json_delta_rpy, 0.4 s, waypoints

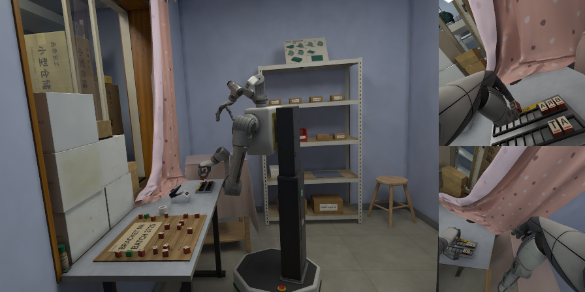R 407 -242 483, 0 0 -100, 100 0 0, 104, tips 9 -10 133, 25 112 135, 7 113 135, -11 113 131. L 514 -35 95, 28 -10 -95, -88 -42 -21, 7, tips 16 -35 134, 16 -68 135, 8 -48 68, -11 -47 60. Base. Camera -474 1725 598, 43 -89 -14, -90 -42 -7

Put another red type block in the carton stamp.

{"right": {"position": {"x": -0.4, "y": 0.2, "z": 0.0}, "thumb": {"thumb_x": 0.0, "thumb_y": 0.1, "thumb_z": 0.0}}, "left": {"position": {"x": 14.3, "y": -37.9, "z": -5.5}, "rotation": {"roll": -1.0, "pitch": -0.6, "yaw": -3.8}, "grip": 0.00, "thumb": {"thumb_x": 0.5, "thumb_y": -18.0, "thumb_z": -6.0}, "index": {"index_x": 3.0, "index_y": 17.8, "index_z": -6.1}, "middle": {"middle_x": -0.1, "middle_y": 0.5, "middle_z": 0.4}, "ring": {"ring_x": 0.0, "ring_y": 0.6, "ring_z": 0.1}}, "base": {"forward": 0.1, "left": 0.0, "turn_left": 0.0}}
